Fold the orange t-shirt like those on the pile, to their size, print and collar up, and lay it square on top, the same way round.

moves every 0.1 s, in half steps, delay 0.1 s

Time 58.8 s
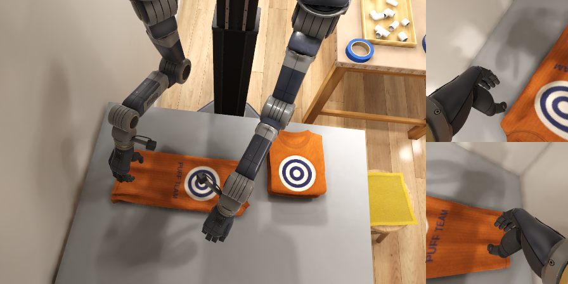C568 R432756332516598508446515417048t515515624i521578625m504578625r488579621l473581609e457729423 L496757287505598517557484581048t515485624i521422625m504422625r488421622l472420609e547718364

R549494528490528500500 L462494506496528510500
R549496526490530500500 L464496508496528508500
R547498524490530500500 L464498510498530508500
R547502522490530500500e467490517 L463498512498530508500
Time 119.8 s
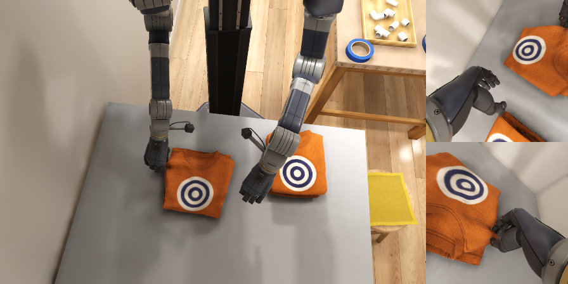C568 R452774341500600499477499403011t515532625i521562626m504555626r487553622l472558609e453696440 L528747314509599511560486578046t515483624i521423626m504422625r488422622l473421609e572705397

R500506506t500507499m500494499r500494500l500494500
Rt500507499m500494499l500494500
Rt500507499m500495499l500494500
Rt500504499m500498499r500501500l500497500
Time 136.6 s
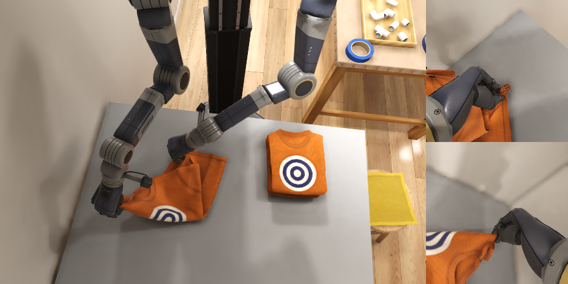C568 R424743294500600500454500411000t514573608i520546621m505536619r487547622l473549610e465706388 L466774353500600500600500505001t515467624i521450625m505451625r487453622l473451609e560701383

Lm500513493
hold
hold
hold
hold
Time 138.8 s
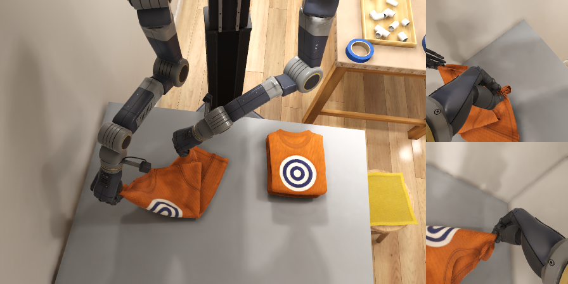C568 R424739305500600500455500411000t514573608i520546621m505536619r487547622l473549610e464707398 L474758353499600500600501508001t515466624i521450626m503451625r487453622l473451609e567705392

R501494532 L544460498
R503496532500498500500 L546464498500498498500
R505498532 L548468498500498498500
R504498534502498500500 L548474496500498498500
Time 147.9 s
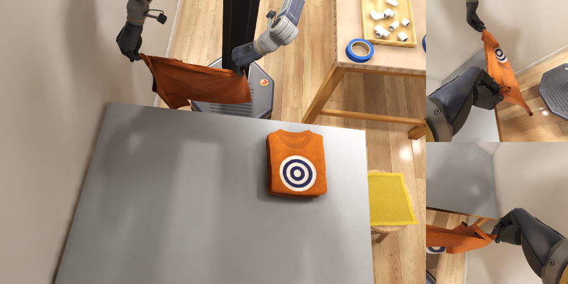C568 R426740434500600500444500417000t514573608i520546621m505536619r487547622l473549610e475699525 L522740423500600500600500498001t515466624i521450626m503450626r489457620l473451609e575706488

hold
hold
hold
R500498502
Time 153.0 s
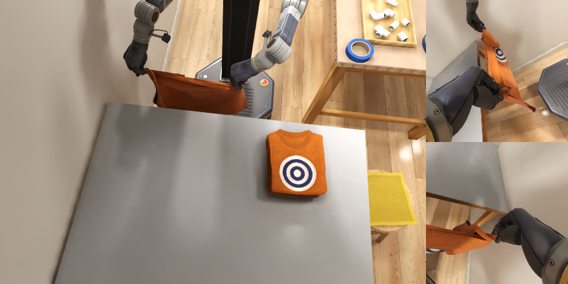C568 R426763433500600500444500417000t514573608i520546621m505536619r487547622l473549610e475722524 L522763422500600500600500498001t515466624i521450626m503450626r489457620l473451609e575729486

R495510478 L497512476
R495514472 L497514470
R494514464 L496514464
R494514458 L496516458
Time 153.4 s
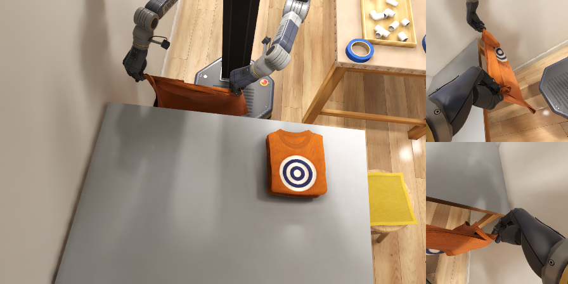C568 R425766427500600500444501417000t514573608i520546621m505536619r487547622l473549610e474725517 L521766415500600500600500498001t515466624i521450626m503450626r489457620l473451609e577729479

R492512454 L494514454
R492510452 L494510452
R492506454 L494508452
R494504454 L494506452
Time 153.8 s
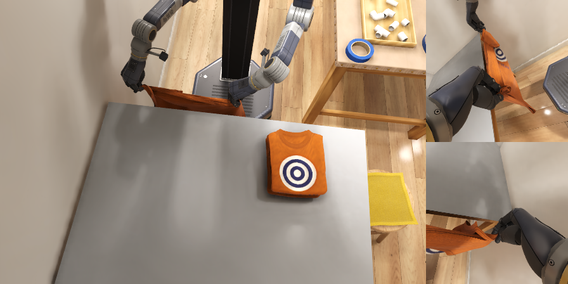C568 R423769416500600501444501417000t514573608i520546621m505536619r487547622l473549610e473728506 L520769404500600500600500498001t515466624i521450626m503450626r489457620l473451609e578729468

R492504452 L494504452
R492504450 L494504450
R492502452 L494504450
R494500452 L494502450
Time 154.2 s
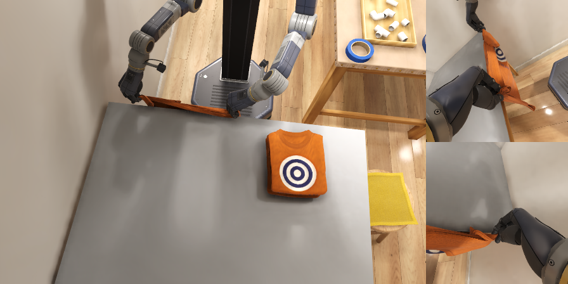C568 R422770405500600501444501417000t514573608i520546621m505536619r487547622l473549610e472729494 L518770393500600501600500498001t515466624i521450626m503450626r489457620l473451609e579726457

R494500452 L494502450
R492500452 L494502450
R492500452 L494500450
R492500452 L494500450
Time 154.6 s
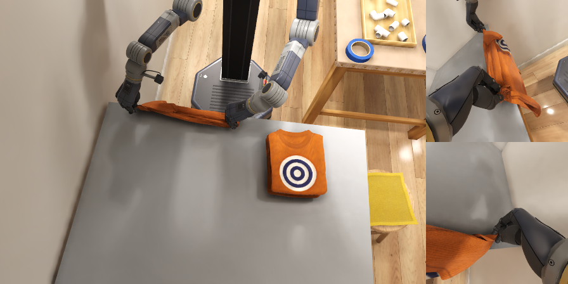C568 R420770393500600501444501417000t514573608i520546621m505536619r487547622l473549610e472729483 L517771382500600501600500498001t515466624i521450626m503450626r489457620l473451609e578722446

R494498452 L494502450
R494498454 L496502450
R494498458 L496500454
R496500462 L496500460
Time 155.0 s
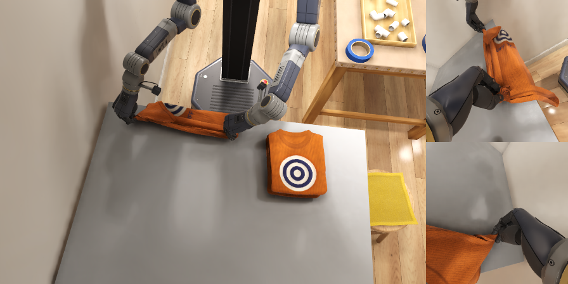C568 R419771383500600501444501417000t514573608i520546621m505536619r487547622l473549610e471727472 L515771371500600501600500498001t515466624i521450626m503450626r489457620l473451609e575716436

R495498470 L495500468
R497498478 L497498474
R499498486 L499498482
R498498492 L502500490
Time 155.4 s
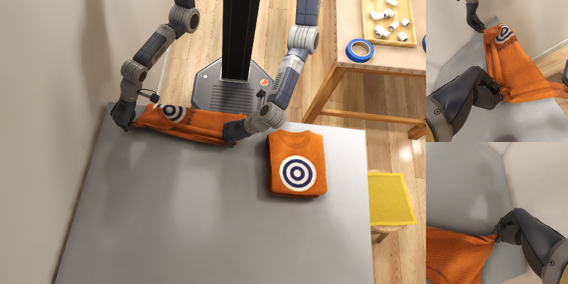C568 R418771377500600501444501417000t514573608i520546621m505536619r487547622l473549610e470725467 L514771365500600501600500498001t515466624i521450626m503450626r489457620l473451609e573712430

R498498496 L502500496
hold
hold
hold
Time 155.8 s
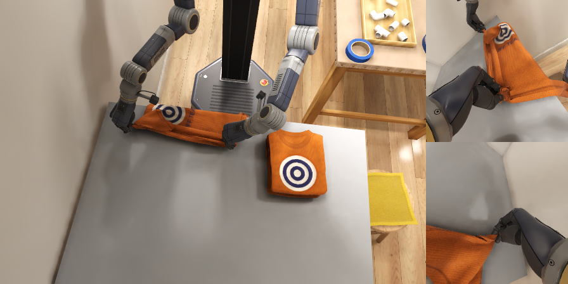C568 R418771376500600501444500417000t514573608i520546621m505536619r487547622l473549610e470725466 L514771365500600500600500498001t515466624i521450626m503450626r489457620l473451609e573712430

hold
B501500500
B506500500
L502502500 B515500500
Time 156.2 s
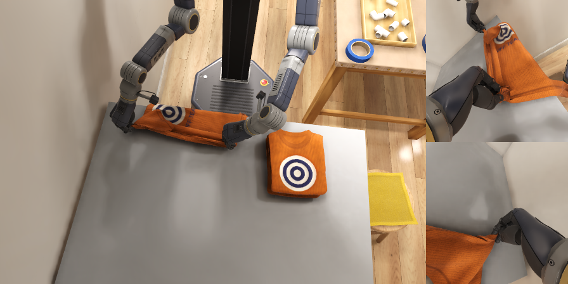C568 R418770376500600500444500417000t514573608i520546621m505536619r487547622l473549610e469725465 L514770364500600500600500498001t515466624i521450626m503450626r489457620l473451609e572712429

B526500500
B534500500
R500502496 B541500500
B546500499
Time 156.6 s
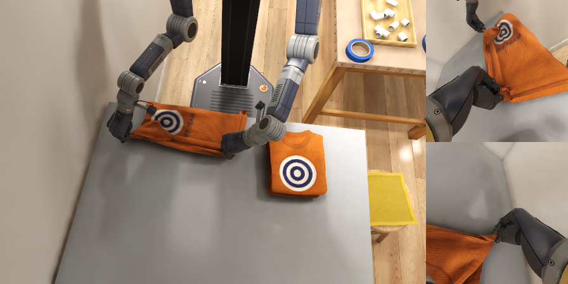C568 R416771361500600500444500417000t514573608i520546621m505536619r487547622l473549610e468725451 L513771350500600500600500498001t515466624i521450626m503450626r489457620l473451609e570711414

B550500499
B551500500
B550500500
B547500499
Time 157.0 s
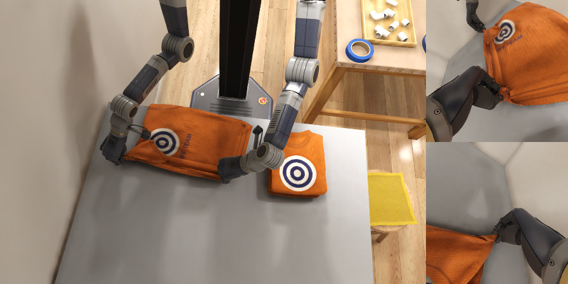C568 R413771338500600501444500417000t514573608i520546621m505536619r487547622l473549610e465725429 L509771327500600500600500498001t515466624i521450626m503450626r489457620l473451609e567712392

B544500499
B538500500
B530500500
B522500500
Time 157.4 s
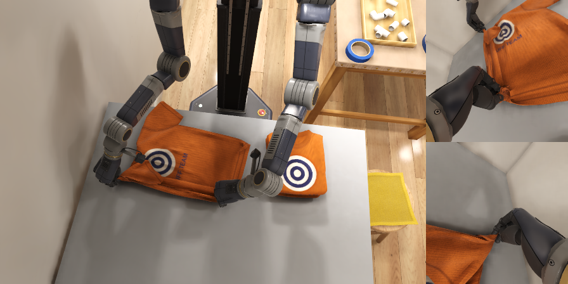C568 R410771321500600501443501418000t514573608i520546621m505536619r487547622l473549610e463725412 L507771310500600500600500497001t515466624i521450626m503450626r489457620l473451609e565712375

B513500500
hold
hold
R502496504 L502496504 B500500500
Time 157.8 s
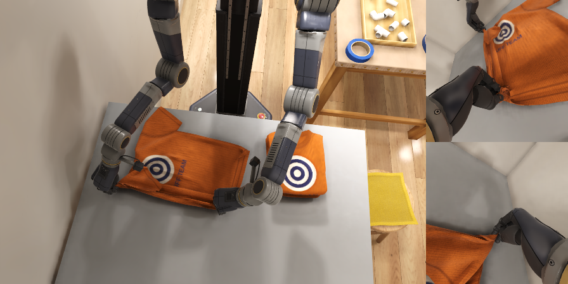C568 R410770319500600500443500418000t514573608i520546621m505536619r487547622l473549610e462725409 L506771307500600500600500497001t515466624i521450626m503450626r489457620l473451609e565712372

hold
hold
hold
hold
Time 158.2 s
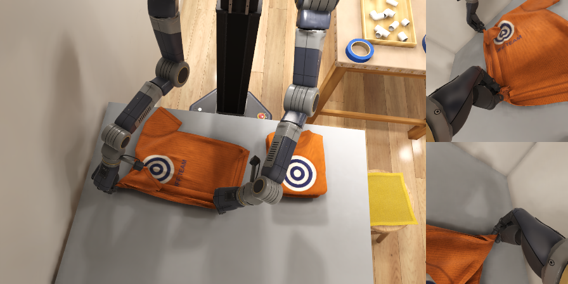C568 R410771318500600501443500417000t514573608i520546621m505536619r487547622l473549610e462725408 L506771306500600500600500497001t515466624i521450626m503450626r489457620l473451609e565712371

hold
hold
Rt505502498i499492495m500501501r500501500l500501500 L502500502500500500500t506457477i497526486m502513492r500500499l499499501
R500498502t503486508i500503501m499513505r499509501l499507501 Lt504472488i499510495m501501497r499491501l497491502
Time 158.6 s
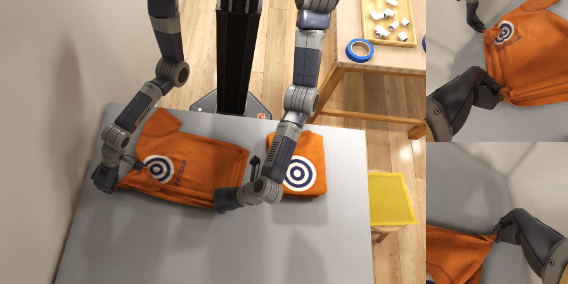C568 R410770318500600500443500418000t514573608i521545620m505536619r487547622l473549610e462725408 L506770307500600500600500497001t515466624i521449626m503450626r489457620l473451609e565712371

Rt500463515i500521505m498532509r499524502l498523501 L500498502t501500498i500488500m501488498r498474503l498482502
R500496504t500449516i501525505m497540508r498530501l500529500 L500496502t500518501i500475500m501477500r499472503l500475500
Rt498450516i500529504m498539507r501520499l501522499 L502496502t500524501i499476499m501481499r501478500l501482499
R500496502i500533503m500540506r502509498 L502496500i499482499m500482499r501488499
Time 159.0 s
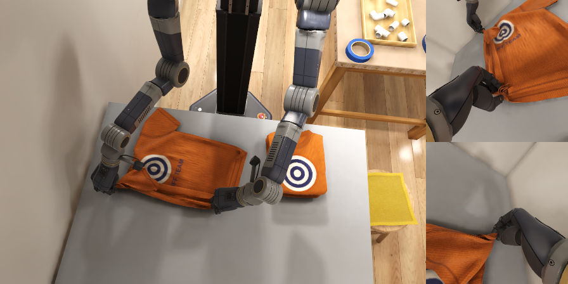C568 R410770318500600500443500418000t513564610i522552622m503556622r486576623l472576610e462725408 L507770307500600500600500497034t515478625i521428626m504429626r487429622l471427610e565712371

R500494500t499459514i499536503m500530502l501503499 L502496500t500507500i500494500m500493500r500493499l501494499
R502494498t503481502i499509500m501506500 L500496500i500499500m500498500
R502494498t503490501i500497501m500497501 L500494500t500499500i500502500
R500494500t502494500i500493500m500494500 L502492500t500499500
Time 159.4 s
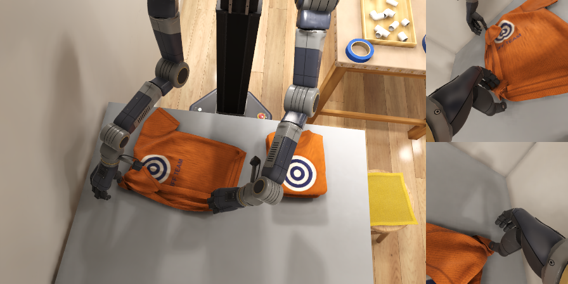C568 R409769318500600500443500418048t515518624i521582625m504581625r488578622l473579609e462725407 L507769306500600500600500497048t515485624i521422625m504422625r487422621l472421609e565711371

R500494500i500495500m500496500 L502492500t500499500i500501500
R500492500 L502492500
R498490498 L502490498
R498488498 L504490496
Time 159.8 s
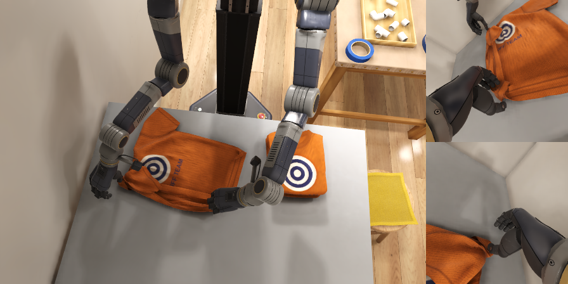C568 R409768317500600500444500417046t515517624i521577625m504577625r488578622l473579609e462724407 L507768305500600500600500497046t515484624i521423625m504422625r487422621l472421609e565711370

R498488498 L502488496
R498486498 L502486498
R498482498 L502482498
R498476498 L504478498
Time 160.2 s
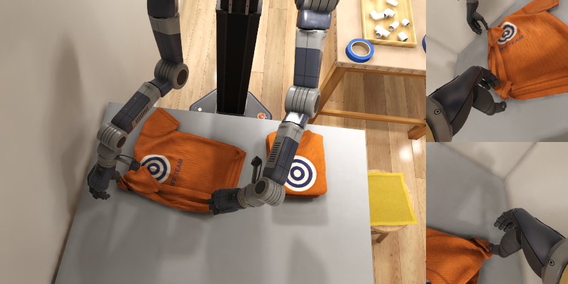C568 R409765316500600500444500417046t515517624i521577625m504577625r488578622l473579609e461724405 L507765304500600500600500498046t515484624i521423625m504422625r487422621l472421609e565710370

R498470498 L504470498
R498466498 L502466498
R498466498 L502466498
R498468500 L502468498
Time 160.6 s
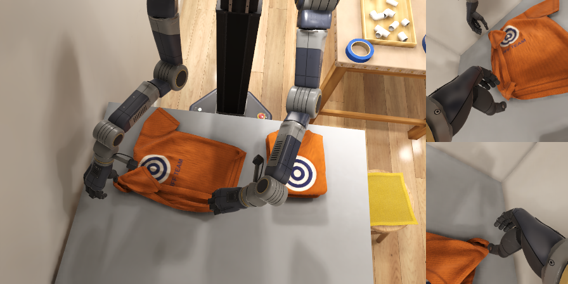C568 R408758315500600500444500417046t515517624i521577625m504577625r488578622l473579609e461723403 L508758303500600500600500497046t515484624i521423625m504422625r487422621l472421609e566709369

R500480502 L500480502
L500492502
R502498502
hold
hold
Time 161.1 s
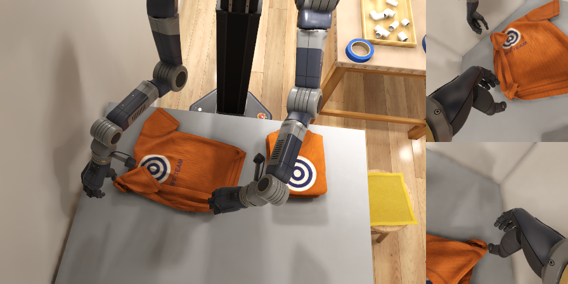C568 R408756315500600500444500417046t515517624i521577625m504577625r488578622l473579609e461723402 L508756303500600500600500497046t515484624i521423625m504422625r487422621l472421609e566709368

R502498502 L502500504
R504498506 L504500506
R510496510500498500500 L504498508500502500500
R513496515500496500500 L505498512
R517498519500494500500 L507498514500502500500
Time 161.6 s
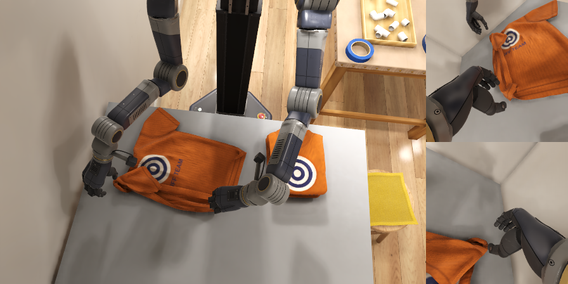C568 R409755317500600501445500417046t515517624i521577625m504577625r488578622l473579609e461723404 L508756305500600500600500497046t515484624i521423625m504422625r487422621l472421609e567710369

R521496521500494500500 L507498516500504500500
R525496525500494500500 L509498520
R529496531500492500500 L511500525500504500500
R532496535500490500500 L511500527500504500500
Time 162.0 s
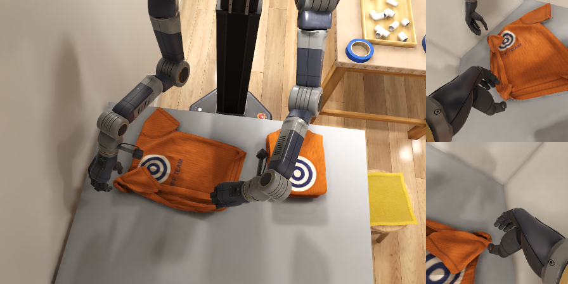C568 R415755322500600500449500414046t515517624i521577625m504577625r488578622l473579609e463726411 L510756309500600500600500494046t515484624i521423625m504422625r487422621l472421609e568712372

R536496538500490500500 L511500527500504500500
R538498540500490500500 L513500529500506500500
R538498540500490500500 L513500531500506500500
R538498540500490498500 L511500529500506500500
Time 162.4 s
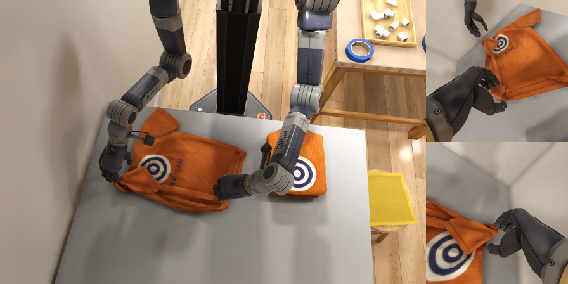C568 R423754331499600500456500410046t515517624i521577625m504577625r488578622l473579609e464728422 L513756314500600500599500490046t515484624i521423625m504422625r487422621l472421609e570716377

R538500542500490498500 L511500529500506500500
R540502542500490500500 L511502531500506500500
R540502542500490500500 L511504533500506500500
R542504542500488500500 L509508532500506500500
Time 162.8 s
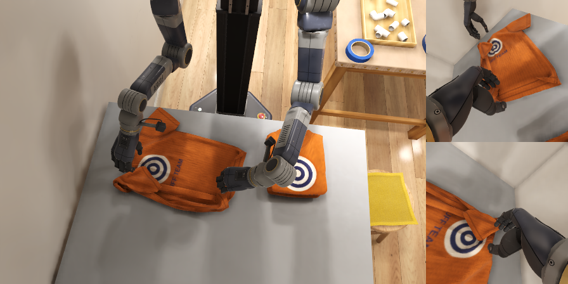C568 R432755340499600500463500407046t515517624i521577625m504577625r488578622l473579609e464729434 L515757321500600500599500485046t515484624i521423625m504422625r487422621l472421609e572719382

R544506544500488498500 L509510532500506500500
R544510544502488498500 L511514531500506500500
R542514542500490500500 L509516528500504500500
R540518540500490500500 L507518526500504500500
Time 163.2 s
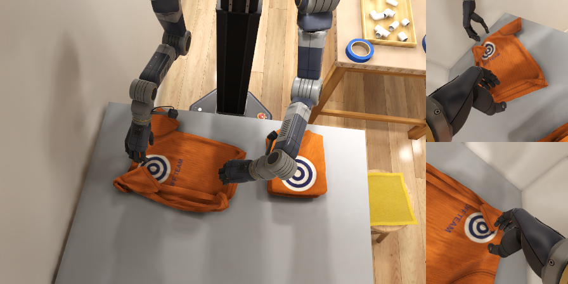C568 R442757349500600500472500404046t515517624i521577625m504577625r488578622l473579609e463728447 L517760327500600500598500481046t515484624i521423625m504422625r487422621l472421609e573722387

R536518538500490500500 L507518522500506500500
R531520533500490500500 L505520518500506500500
R525522527500490500500 L503520512500504500500
R519526521500492498500 L502522510500504500500
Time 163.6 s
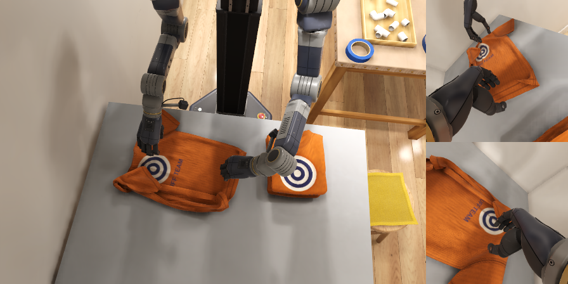C568 R449761356499600500479500402046t515517624i521577625m504577625r488578622l473579609e461725458 L518764331499600500597500477046t515484624i521423625m504422625r487422621l472421609e573723391

R513530517500492498500 L502522508500504500500
R509530514500492500500 L502518506500504500500
R508528510500494500500 L502516504500504500500
R506524508500496500500 L500514504
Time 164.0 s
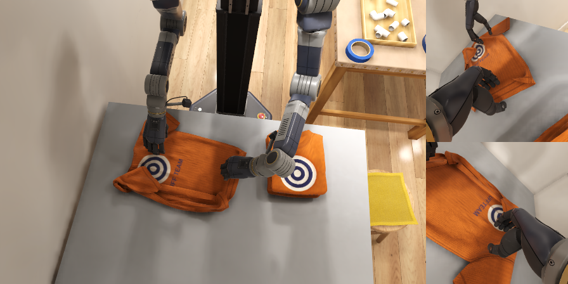C568 R451768359500600500485500401046t515517624i521577625m504577625r488578622l473579609e460724462 L518769332500600500597500474046t515484624i521423625m504422625r487422621l472421609e573723391

R504520506500496500500 L500510504500502500500
R502514504 L500506502
R500506502500498500500 L500502500
R500502502
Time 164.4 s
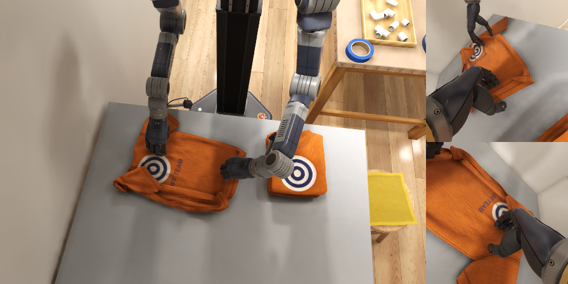C568 R451772360500600500487500401046t515517624i521577625m504577625r488578622l473579609e460723463 L518771332500600500596500473046t515484624i521423625m504422625r487422621l472421609e573723391

hold
hold
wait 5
R500502500
R500504500
